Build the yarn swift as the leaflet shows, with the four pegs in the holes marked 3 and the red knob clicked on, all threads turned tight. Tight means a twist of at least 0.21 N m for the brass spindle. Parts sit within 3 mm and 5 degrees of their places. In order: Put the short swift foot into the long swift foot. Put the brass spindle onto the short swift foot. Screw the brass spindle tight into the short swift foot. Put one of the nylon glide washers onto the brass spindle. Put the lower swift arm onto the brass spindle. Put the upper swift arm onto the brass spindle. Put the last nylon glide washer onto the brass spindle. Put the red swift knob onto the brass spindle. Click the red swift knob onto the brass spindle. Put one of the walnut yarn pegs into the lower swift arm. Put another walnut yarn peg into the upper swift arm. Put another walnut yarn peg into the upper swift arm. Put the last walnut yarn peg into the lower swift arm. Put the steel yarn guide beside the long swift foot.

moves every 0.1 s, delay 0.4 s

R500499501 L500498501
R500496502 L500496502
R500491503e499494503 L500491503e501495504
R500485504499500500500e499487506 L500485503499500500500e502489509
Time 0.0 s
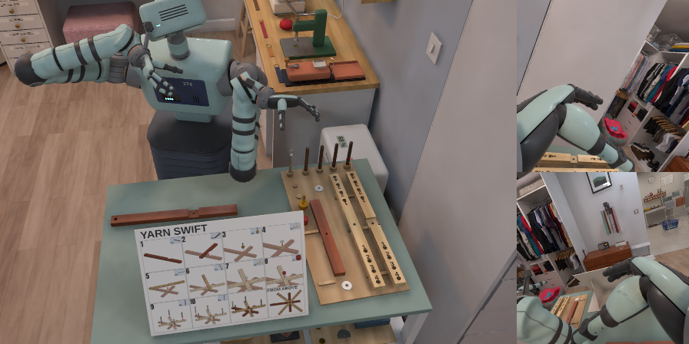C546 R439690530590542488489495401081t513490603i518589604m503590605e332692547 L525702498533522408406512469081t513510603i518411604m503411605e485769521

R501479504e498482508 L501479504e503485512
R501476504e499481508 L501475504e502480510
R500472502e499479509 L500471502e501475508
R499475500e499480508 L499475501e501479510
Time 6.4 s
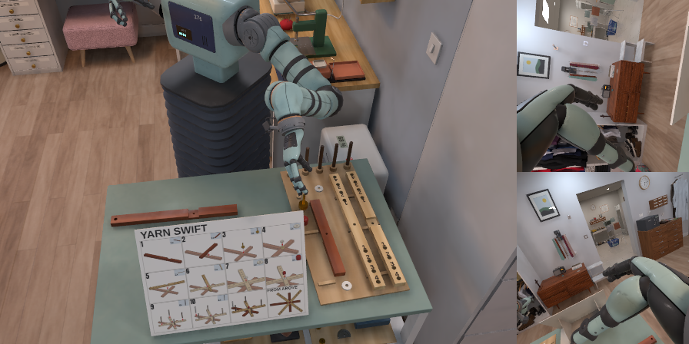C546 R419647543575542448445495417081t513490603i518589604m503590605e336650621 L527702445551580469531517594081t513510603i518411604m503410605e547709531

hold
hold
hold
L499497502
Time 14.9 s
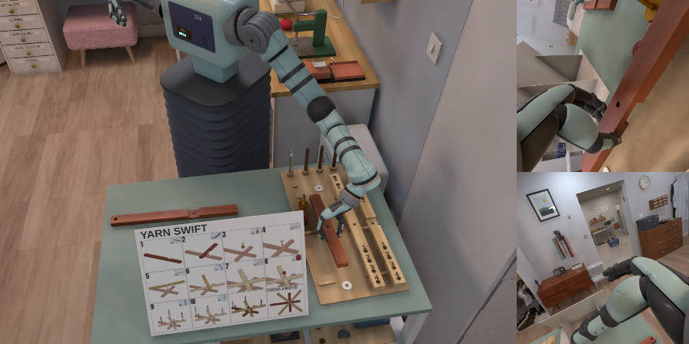C546 R418647543575542448445495417081t513490603i518589604m503590605e336650621 L550779462508591459598500518026t513480605i520441606m505442605e546731549

L497449505
L495447507
L493446509
L490447512e515481505
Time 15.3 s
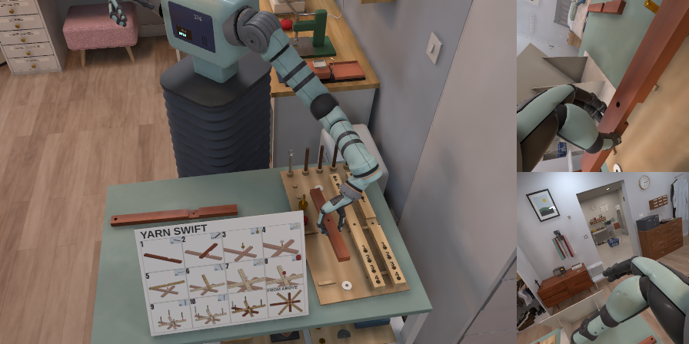C546 R418647543575542448445495417081t513490603i518589604m503590605e336650621 L550770462508591459598499518026t513480604i520441606m505442605e550729551

L486450517e514483508
L481454522
L475462529
L471472534501501501500
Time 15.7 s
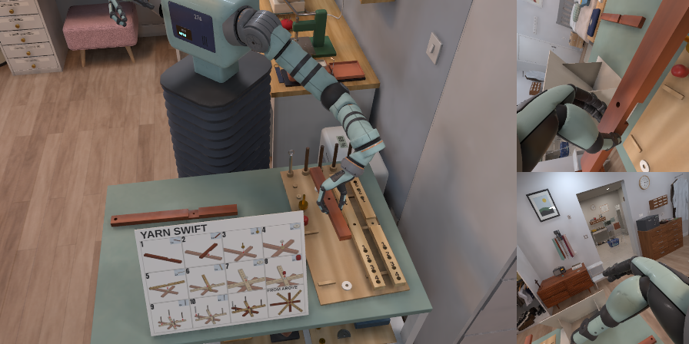C546 R418647543575542448445495417081t513490603i518589604m503590605e336650621 L548748464509591459598499519026t513480604i520441606m505442605e558721554

L466481535501502501500
L461489534501502501500
L460502528502502501500e500507510
L459513521e495513504
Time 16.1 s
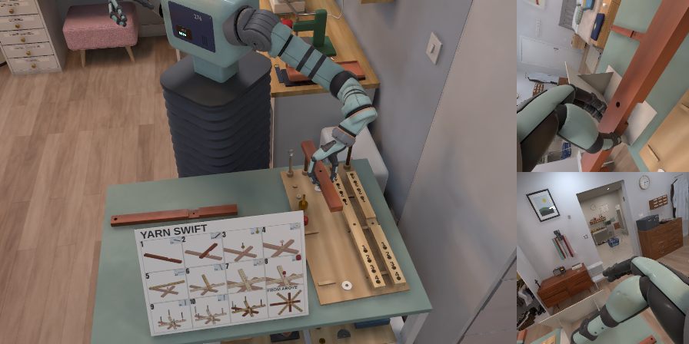C546 R418647543575542448445495417081t513490603i518589604m503590605e336650621 L540729473509591459598499519026t513480605i520441606m505442605e564714560

L457519513502502501500e491516497
L455523507e488516490
L452522503501501501500
L451520501501502501500
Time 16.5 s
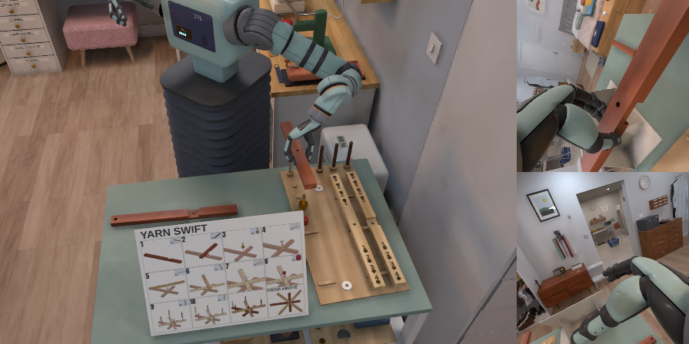C546 R418647544575542448445495417081t513490603i518589604m503590605e336650621 L524725487508591460599499516026t513480605i520441606m505442605e567714567

L450518500501502501500
L449517499e477517476
L450516498501502501500e472519475
L450516498
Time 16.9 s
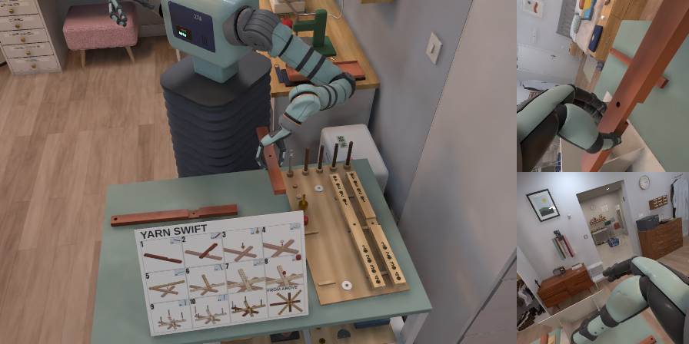C546 R418647543575542448445495417081t513490603i518589604m503590605e336650620 L504735490507592461599499515026t513480605i520441606m505442605e562721563

L450518498
L451521498500502501500
L455526498501502501500e463523489
L458530498501502501500e462524495
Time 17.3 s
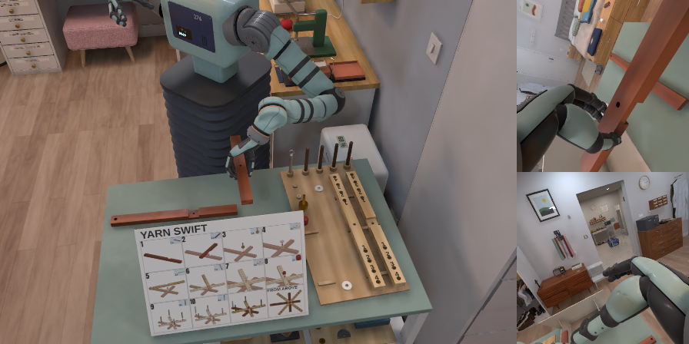C546 R418647543575542448445495417081t513490603i518589604m503590605e336650620 L482744489506593463599499513026t513480605i520441606m505442605e553727552

L463536499e466523501
L470541500500501501500e471521507
L479543500e477518511
L486541501e483514511
